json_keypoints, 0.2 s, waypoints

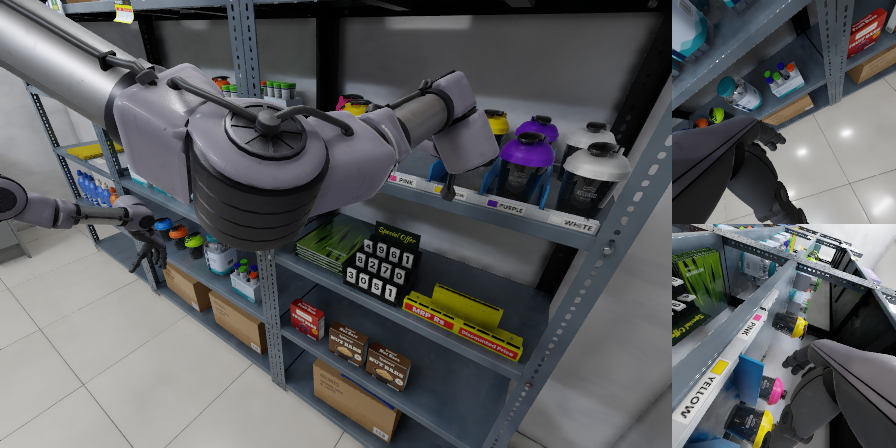R 611 -581 1351, 92 -26 -30, 29 95 8, 96, tips 15 -12 123, 26 105 124, 5 106 125, -16 106 122, -40 102 103. L 330 262 858, -50 0 -87, -85 -18 49, 96, tips 15 12 123, 26 -105 124, 5 -106 125, -16 -106 122, -40 -102 103. Base. Camera -61 -695 1529, 75 43 -50, 51 -86 3
{"right": {"points": [500.9, -549.9, 1387.5, 594.2, -635.8, 1346.4, 628.0, -525.2, 1355.7], "thumb": [14.6, -12.3, 122.9], "index": [25.9, 105.3, 124.2], "middle": [5.0, 106.1, 125.1], "ring": [-16.1, 106.3, 121.7], "little": [-39.6, 101.5, 103.5]}, "left": {"points": [389.7, 262.0, 961.9, 280.5, 251.9, 886.1, 379.6, 272.7, 829.4], "thumb": [15.0, 12.0, 123.1], "index": [25.9, -105.4, 124.4], "middle": [5.0, -106.2, 125.3], "ring": [-16.1, -106.4, 121.7], "little": [-39.7, -102.0, 103.2]}, "base": [0.0, 0.0, 0.000]}

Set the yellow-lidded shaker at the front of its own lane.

{"right": {"points": [497.9, -514.1, 1395.6, 608.1, -578.4, 1357.1, 615.5, -462.7, 1359.7], "thumb": [14.7, -11.9, 123.4], "index": [25.5, 105.4, 124.2], "middle": [5.0, 105.9, 125.0], "ring": [-16.4, 105.9, 121.6], "little": [-39.3, 101.9, 103.3]}, "left": {"points": [389.6, 262.4, 961.9, 280.4, 252.2, 886.1, 379.5, 273.0, 829.4]}}
